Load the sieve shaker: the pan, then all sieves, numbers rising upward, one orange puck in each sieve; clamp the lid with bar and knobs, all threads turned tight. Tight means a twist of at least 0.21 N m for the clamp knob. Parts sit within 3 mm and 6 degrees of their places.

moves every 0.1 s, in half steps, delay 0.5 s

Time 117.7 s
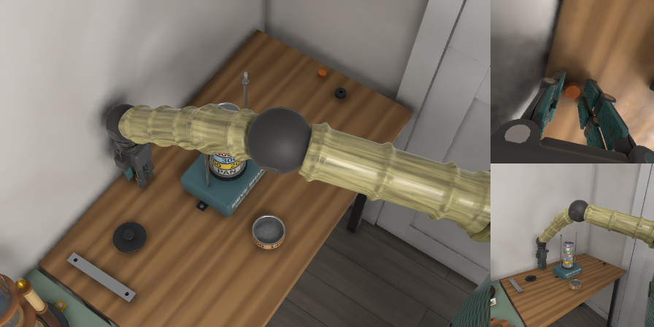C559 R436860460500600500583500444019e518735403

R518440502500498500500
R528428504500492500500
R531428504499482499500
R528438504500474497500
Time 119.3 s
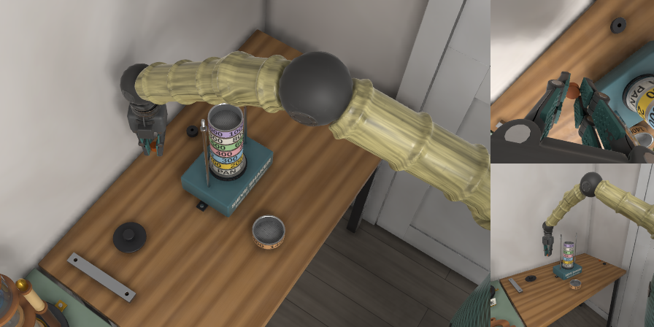C559 R450827462500600500600500497018e531702406

R521462502499464499500
R521460502500464500500
R523460501500464500500
R523460501499464499500
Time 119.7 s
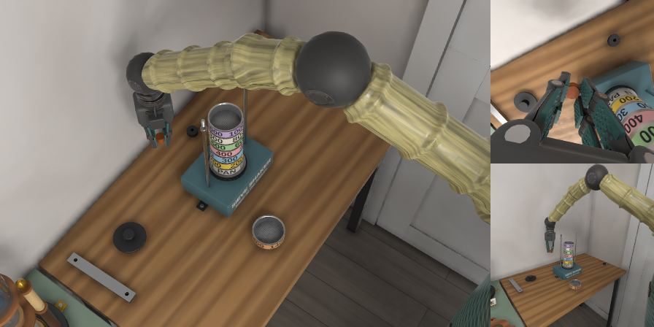C559 R455818463500600501596500528018e538691409

R524462502500464497500
R525462501501464499500
R533456499500466500500
R541450500499468499500
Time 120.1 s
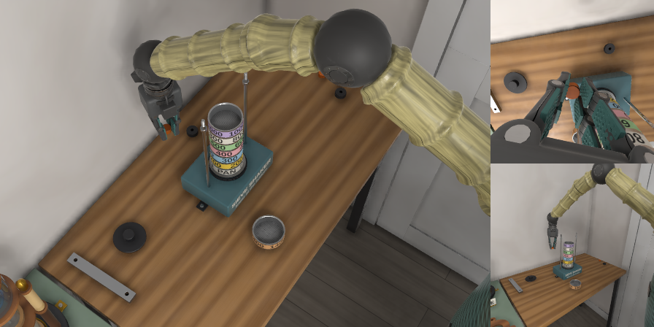C559 R459809464499600500585501553018e545684413

R545452498499478499500
R547460497500490500500
R555470492500496500500
R568480488
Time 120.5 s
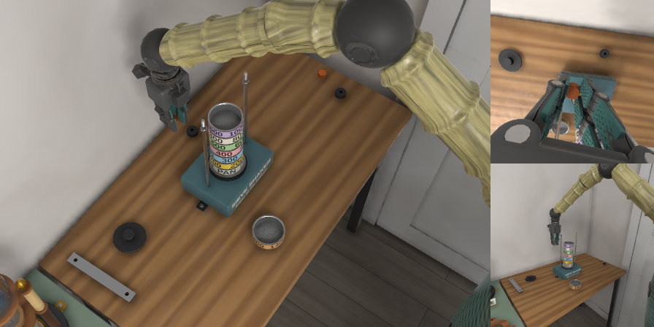C559 R465801464500600500567500574018e553676416

R578488487
R578494487
R558504489
R533514494
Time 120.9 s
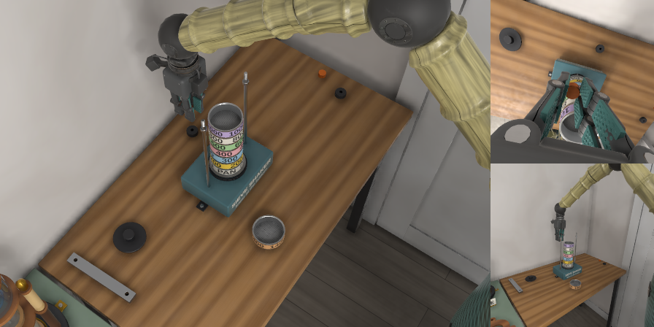C559 R476792463499600500559500581018e564666416

R511528497
R503536500
R500536500
R500532500
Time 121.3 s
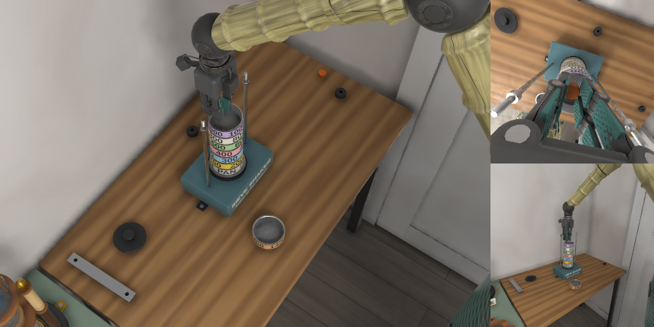C559 R491791461499600500559500581018e574658415

R500520497
hold
hold
R500502500
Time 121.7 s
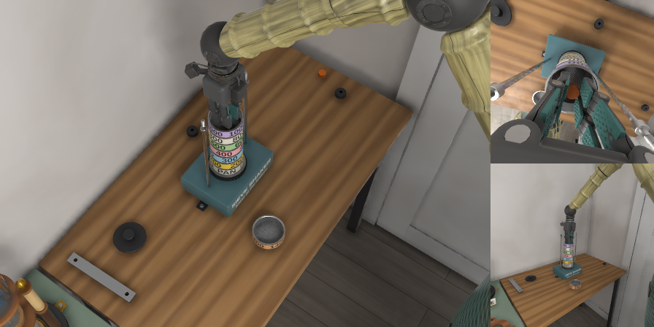C559 R493798461500600500559500581018e572660416

R500500500
hold
hold
hold
R499500499500500500510
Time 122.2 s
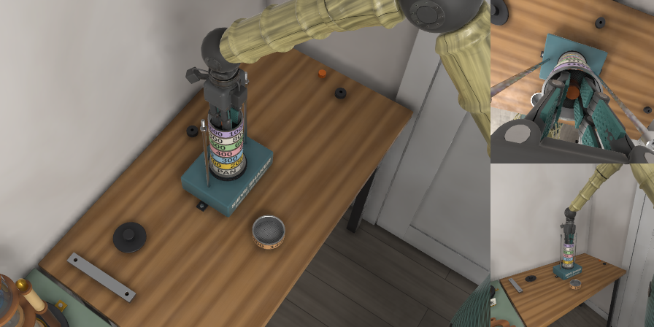C559 R493800460500600500559500581018e571661417

R499500499500500500506
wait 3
R500500500500500500496
R500498500
R500486500
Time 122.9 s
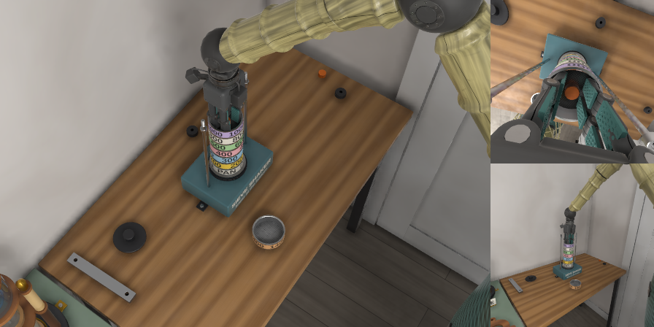C559 R493800460500600500559500581028e571661417

R501470499
R503462494
R507464487
R518476469
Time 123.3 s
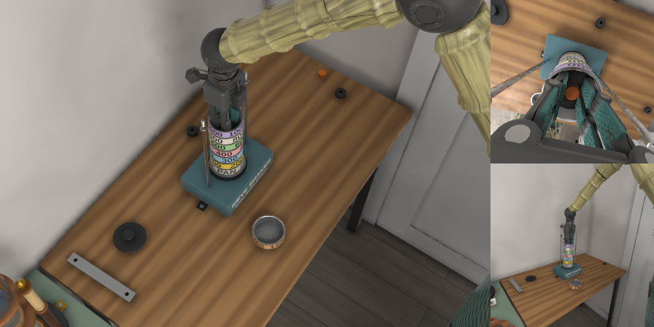C559 R493800460500600500559500581024e571661417

R531486449
R540496435
R543502432
R537516440
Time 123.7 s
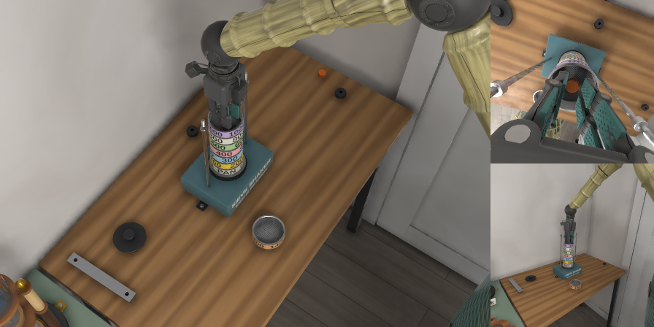C559 R494793459500600500559500581024e574658414

R528528454499500499518
R524550455
R527568450500500500540
R528582446500500500540
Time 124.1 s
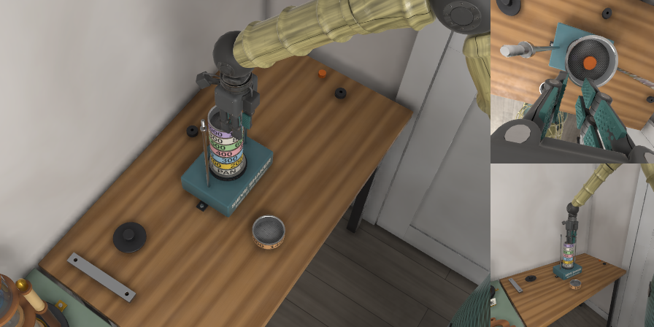C559 R501792447499600500559500581024e580652406

R527590447500500500538
R524594453
R522598457
R522600460
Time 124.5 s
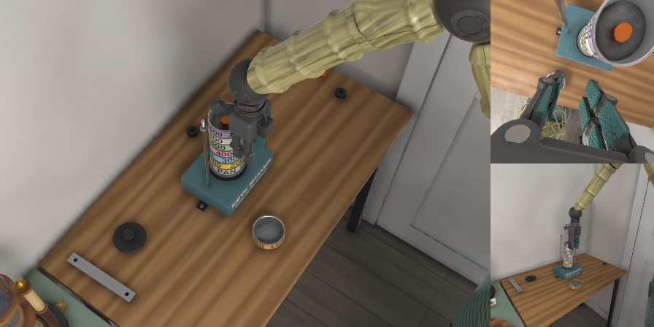C559 R508802436500600500559500581060e577652402

R519600462
R516596468
R513592473
R510576482
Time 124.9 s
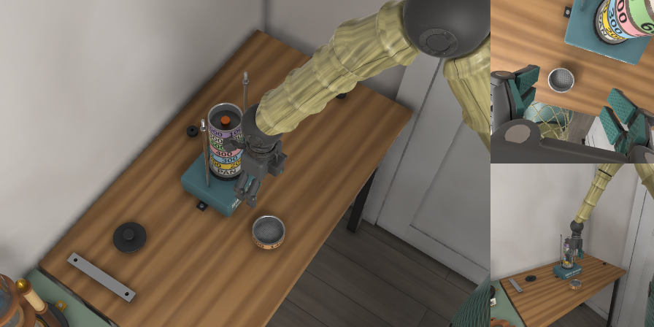C559 R513820427500600500559500581098e570657401

R505554490
R502526496
R503508497
hold
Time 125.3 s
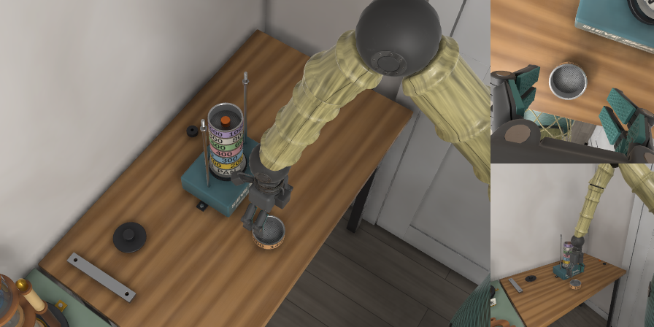C559 R517844419500600500559500581098e552672404

hold
R499518499
R499534499500500500497
R500536500
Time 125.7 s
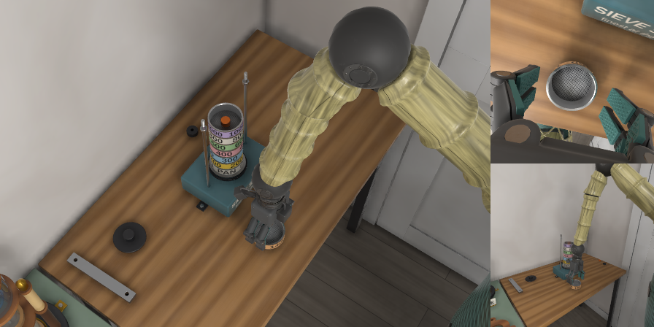C559 R518851417500600500559500581098e547678405

R500526500
R501512499
hold
hold
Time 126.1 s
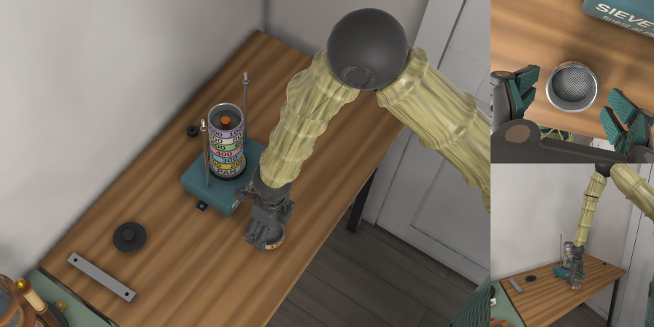C559 R518855417500600500559500581095e545681406

R500500500500500500473
hold
hold
hold
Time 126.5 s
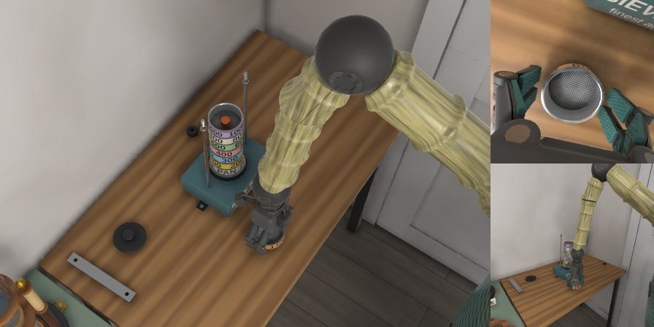C559 R518859417500600500559500581095e543684407

hold
hold
R500490500
R499476501
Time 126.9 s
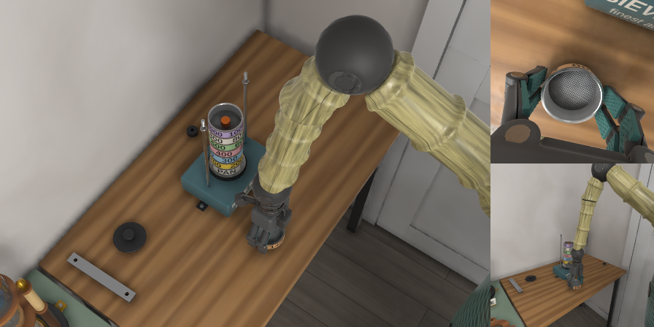C559 R518859417500600500559500581079e543684407

R497454506
R493430513
R490414521
R488406528
R486404535
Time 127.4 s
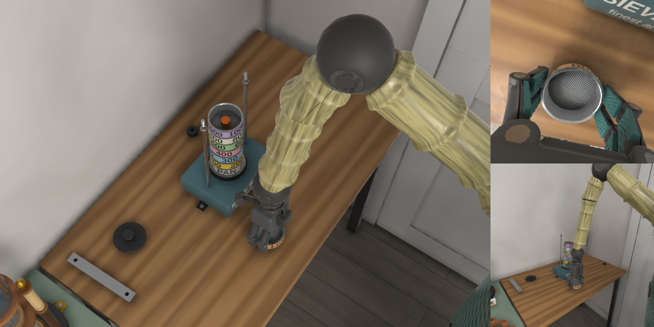C559 R518857417500600500559500581078e543683407

R485406539
R485406539
R488406539
R486406541
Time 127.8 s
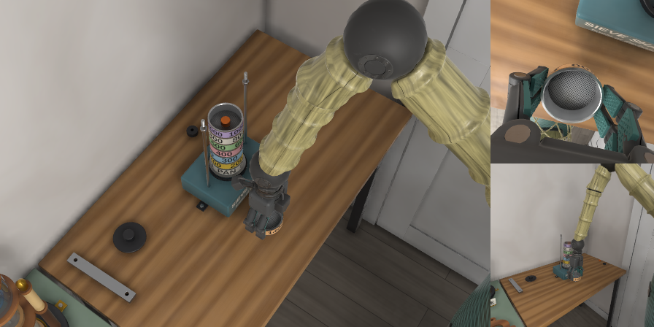C559 R516842421500600500559500581078e552673405

R486406541
R486408541
R485408542
R482410545
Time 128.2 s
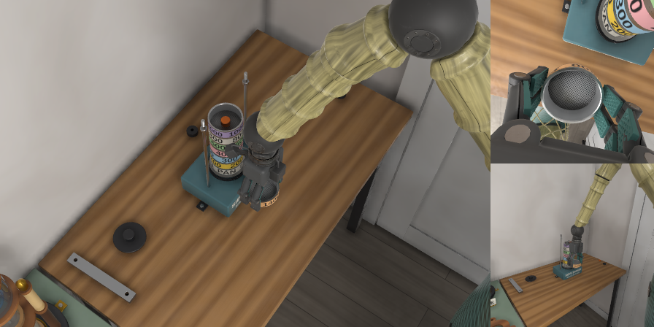C559 R512819430500600500559500581078e569658404

R480412546
R476422547
R473436547
R470460544
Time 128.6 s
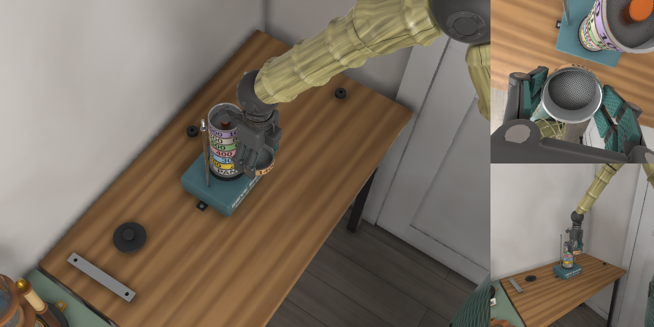C559 R510801438500600500559500581078e578652403

R466484540
R464510534
R461532531
R467544526
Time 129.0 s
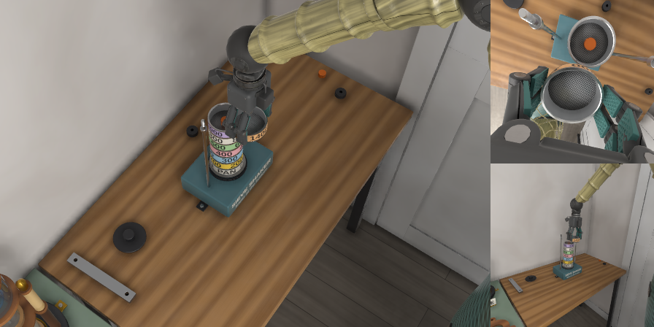C559 R504782450500600500559500581078e586648405

R475540518
R487526510
R496508501
hold
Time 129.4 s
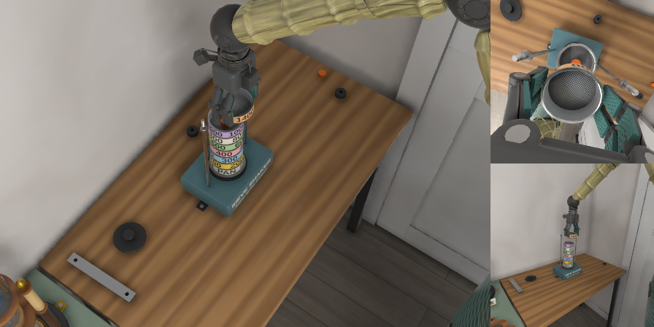C559 R496783458500600500558500581078e580653410

hold
hold
R500510500
R500520500
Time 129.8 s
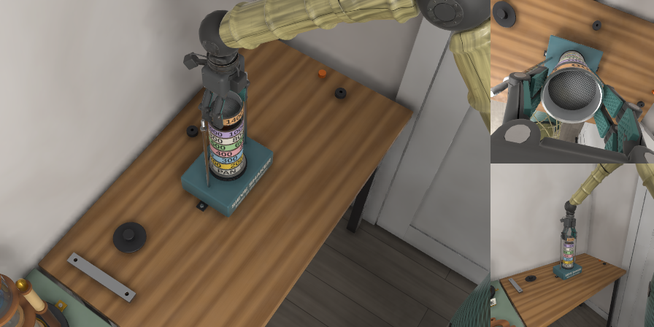C559 R493789461500600500559500581078e575657413

R500522500
R500516500
R500510497
R500506497
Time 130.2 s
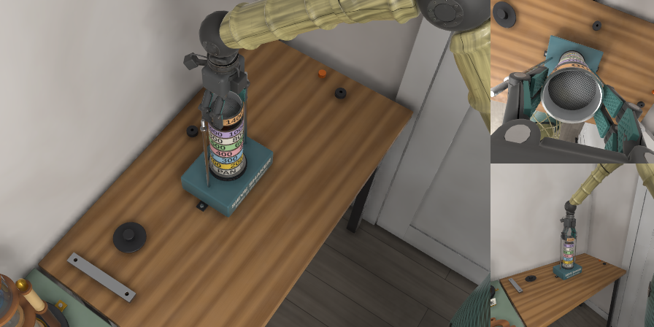C559 R493789461500600500559500581078e575657413

hold
hold
R500502500500500500511
hold
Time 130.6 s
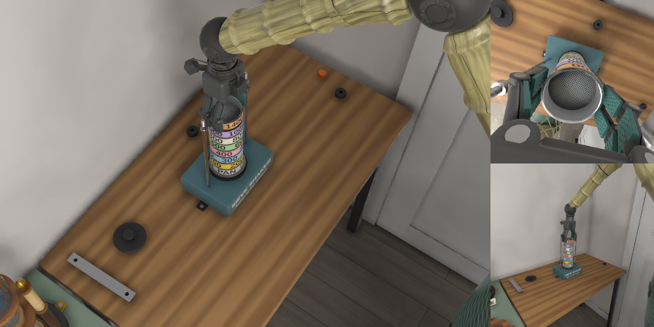C559 R493794461500600500559500581078e573659414

hold
hold
R501496499
R501482499
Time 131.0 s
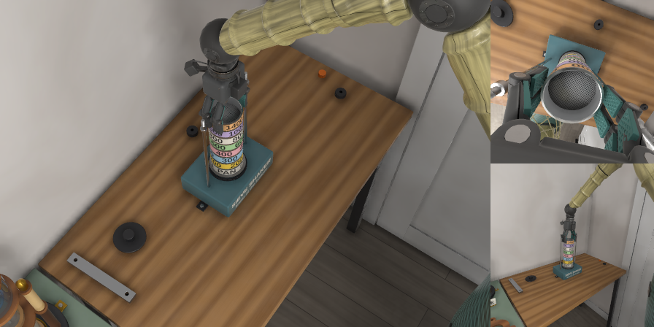C559 R493794460500600500559500581080e573659415

R501464499500500500497
R506440495
R512424489500500500486
R523412486
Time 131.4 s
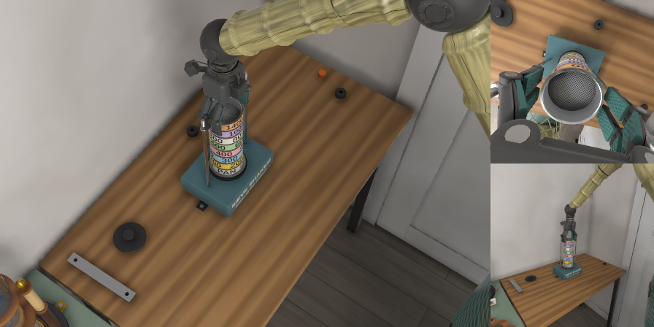C559 R493794460500600500559500581090e573659415

R534410490501500499486
R542424498500502500500
R545446507500502500492
R549474520
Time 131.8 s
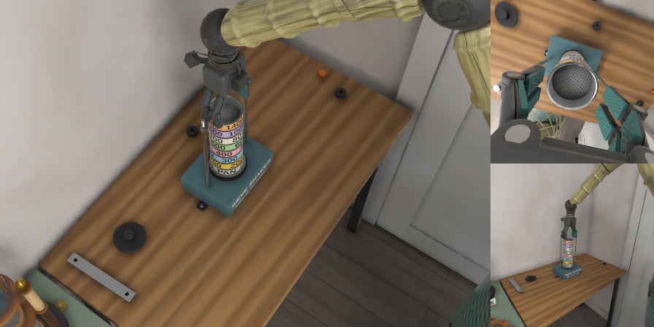C559 R494782460500600500558500581076e579654411

R551498531499502499497
R555524544499504499500e529500536
R559544554499504499500
R559558560500506500500
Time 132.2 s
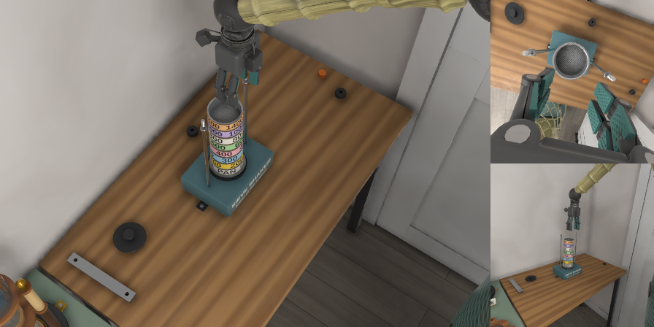C559 R503766459499600500559500581055e591646406

R556566560501508499500
R552570558501508499500
R549572558501508499500
R549574558500508500500
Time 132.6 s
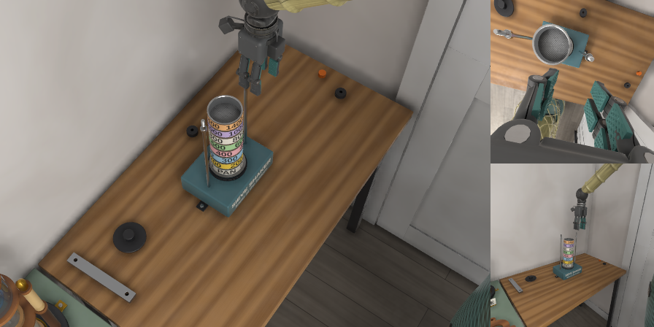C559 R514770468500600499561501579052e598646413

R549576558500508500500
R546576558503508500500
R545576556503506500500
R544574558500506500500
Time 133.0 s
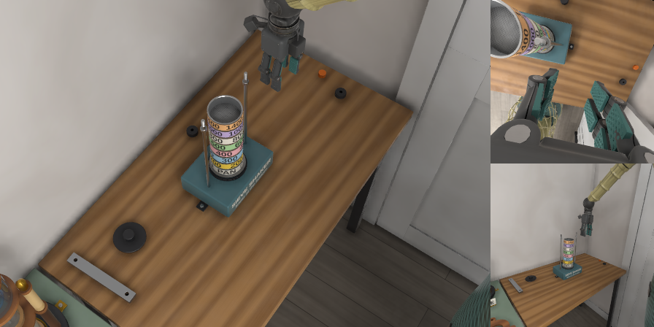C559 R526785481500600500565500576052e598650424

R544572561500508500500
R541572566503508500500
R536570568503508500500
R536568570501508499500
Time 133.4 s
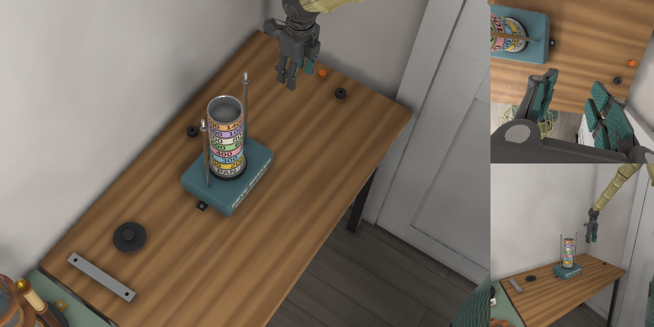C559 R536802494500600500570500572052e596657436

R533566573500508500500
R532566574501508501500
R532566574501506501500
R531566573503504500500
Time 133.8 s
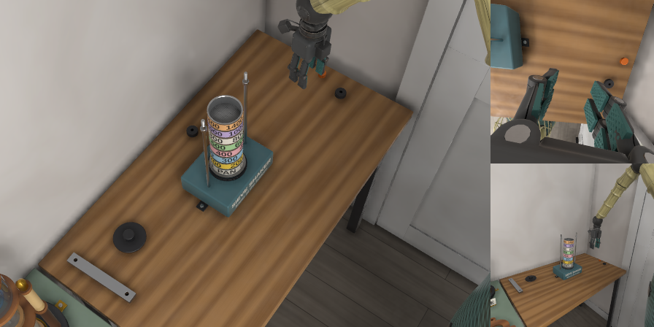C559 R545818508500600500574500568052e596668450

R531564570501504499500
R525558559
R519550546501502501500
R512538530
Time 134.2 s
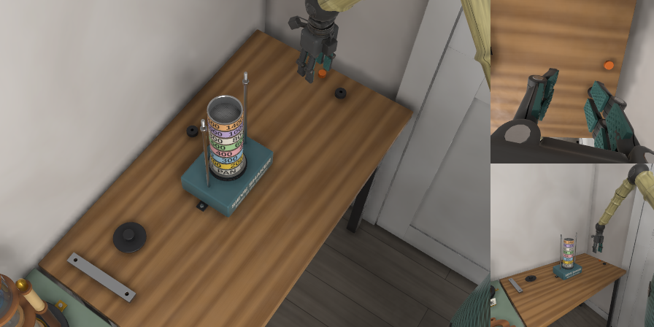C559 R552833525500600499577501563052e596681464

R507526516
R501512504
hold
hold
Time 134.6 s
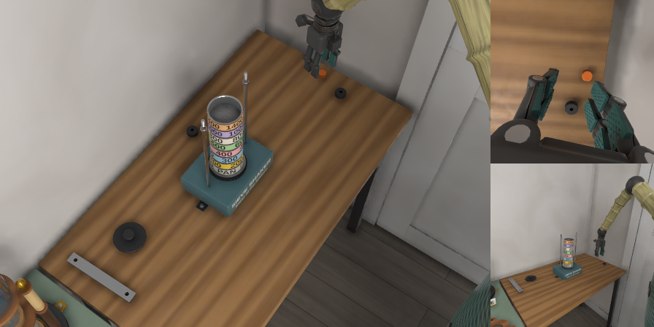C559 R557846538500600499579500562052e597694475

hold
hold
hold
hold
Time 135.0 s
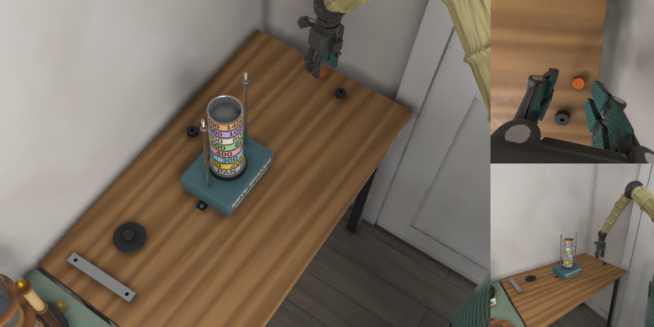C559 R558850540500600500579500561052e598698477

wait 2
R499522499
R500546500
R501550501
R499536501
R499516499
hold
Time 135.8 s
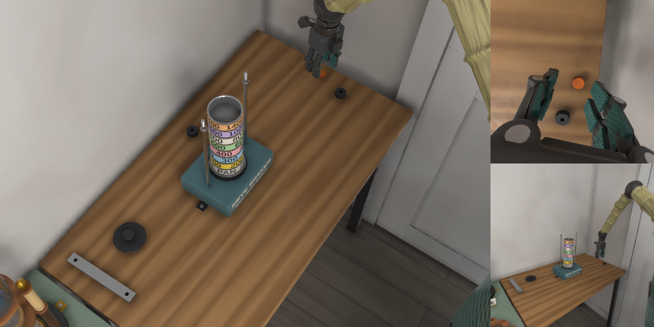C559 R558850540500600500579500561052e597699477

hold
R500496497500500500460
hold
hold
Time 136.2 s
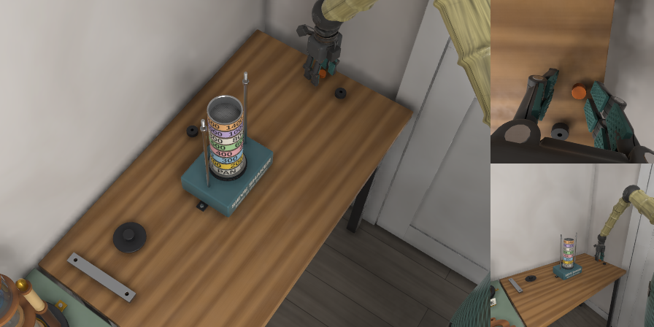C559 R558860541500600500579500561052e595705480

hold
R500500497
hold
R500498497500500500492
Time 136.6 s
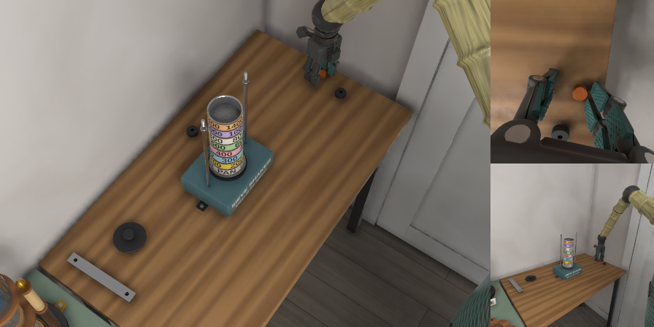C559 R558860541500600500579500561038e595705480

R500488497
R496476493
R489462480
R481452466
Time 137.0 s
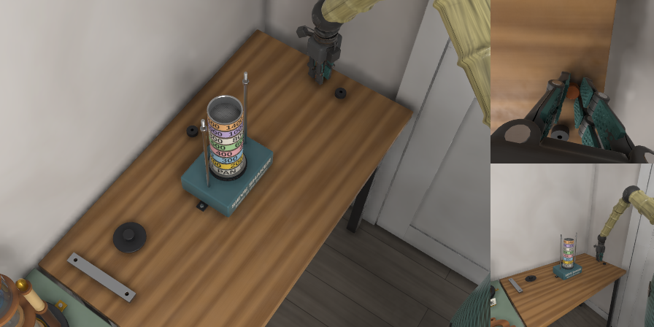C559 R558860541500600500579500561018e595705480

R473438451501498499500
R466430438
R464424430500496500500e492432447
R462424428499492499500e499432446
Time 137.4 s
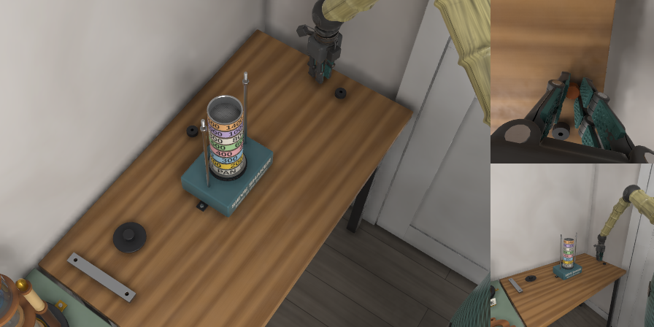C559 R558858540500600500579501561018e596703479

R461424427499490499500e496436443
R460424425499490499500e495438439
R460424425497490500500e496440438
R460424425499490501500e499442438
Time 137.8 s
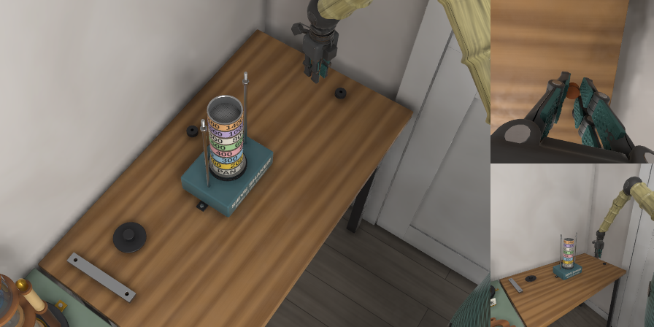C559 R551844528500600501578500562018e593687467

R458426427500490500500e502446438
R460426425500490500500e505448438
R461426424499490499500
R460424422497490500500
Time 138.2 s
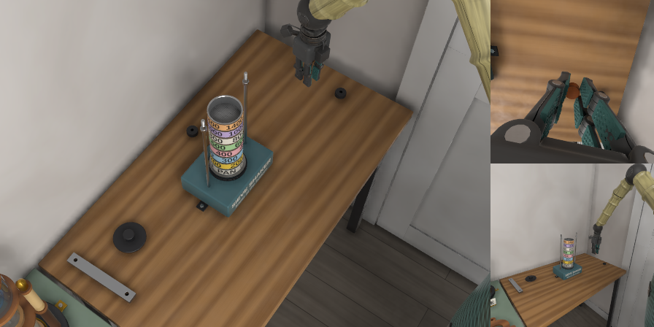C559 R543827513500600501573499568018e592673454

R460428422497490500500
R458430424500490500500
R456436421500490500500
R450438418499490501500
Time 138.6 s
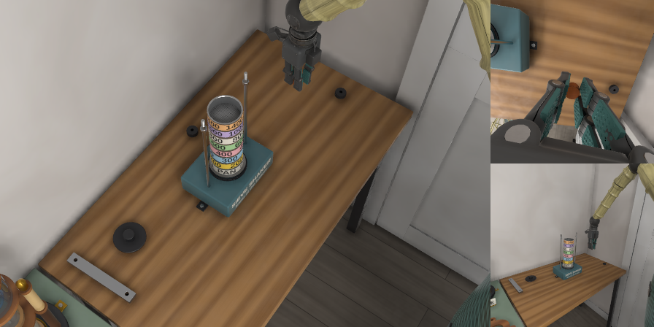C559 R535811497500600501568499573018e592661440

R446442422497494500500
R437448430499496499500
R425462444
R416474461
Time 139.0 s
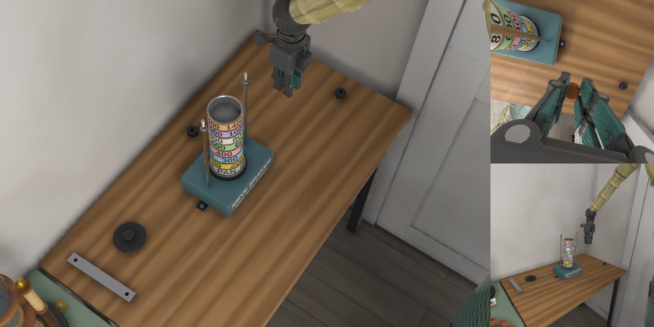C559 R528798482500600501563499578018e594654429

R414490479499500501500
R417504493
R438516501
R462524503
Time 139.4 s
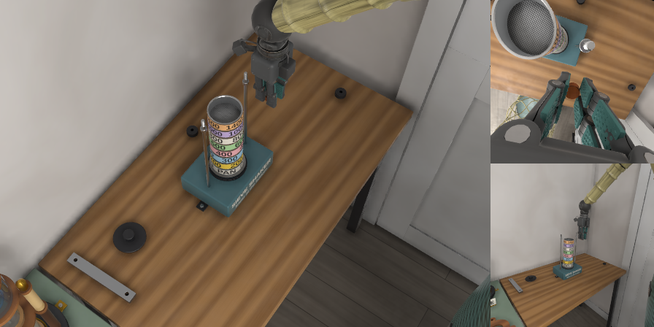C559 R514784464501600501559499581018e590649413

R484530501
R497536500
R500538500
R500534500
